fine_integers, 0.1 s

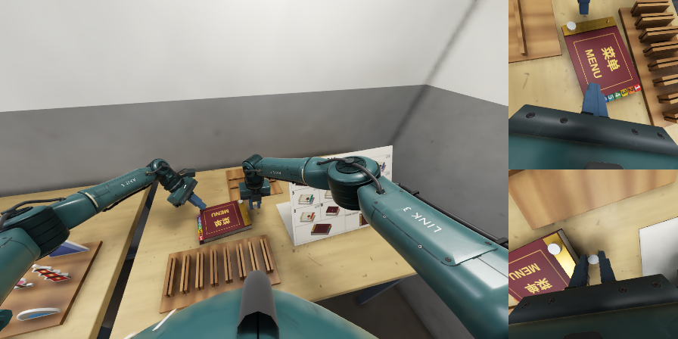R 547 5 46, 0 -2 -100, 18 -98 2, 20. L 524 210 67, -10 -59 -80, -98 17 -1, 0. Base. Head 1 40. Camera 115 1 602, 76 1 -64, 2 -100 0
54734,467,4567,31085,2871,39,1997,52446,20985,6692,16653,-19874,5635,0,0,0,0,150,7005

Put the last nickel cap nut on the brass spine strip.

51845,1667,7759,30334,6524,-310,41,52432,20994,6701,16655,-19878,5636,12,-8,-9,-2,158,7005
